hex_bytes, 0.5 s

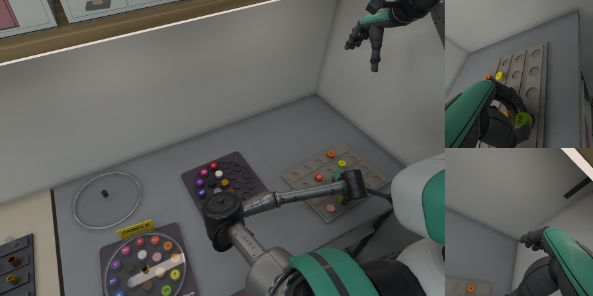R 355 397 689, 0 100 0, -24 0 97, 96, tips 15 -12 123, 21 106 124, 4 106 125, -13 107 122, -28 104 102. L 364 780 498, 0 100 0, -44 0 -90, 19, tips 15 -30 124, 23 -64 125, 6 -64 125, -10 -40 63, -21 -39 57. Base. Camera 821, -2 73 68, 100 3 0

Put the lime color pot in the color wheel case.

8008008008008008000008008008008008008008008008008008008008008008003D098664E8077FE81DF5D8097DB7F280080080080480C8098027F67CC7F67F87DB800800800
